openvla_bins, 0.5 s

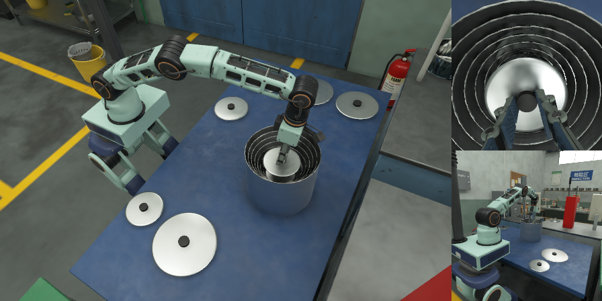R 186 20 982, -3 59 81, -41 73 -55, 29. Base. Camera 971, -9 -63 -77

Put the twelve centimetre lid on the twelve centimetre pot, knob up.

130 144 148 126 128 128 48 128 128 128
